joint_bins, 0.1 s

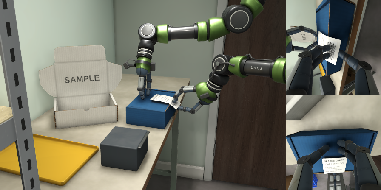R joints -1 33 52 37 -80 96, 667 -151 889, -1 -5 -100, -17 -98 5, 21, tips 0 -19 145, 12 19 146, -12 19 147. L joints -47 7 77 -13 -65 37, 529 -120 865, 86 -20 -46, -45 10 -89, 20, tips 0 21 144, 12 -16 146, -12 -16 146. Torso joints 731. Base. Camera 561 958 1279, 9 -94 -33, -100 -10 0

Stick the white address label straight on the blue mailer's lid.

128 124 136 128 125 130 57 128 128 128 128 128 128 128 128 128 128 128 126 128 130 128 40 128 129 128 128 128 128 128 128 128 128 128 128 128
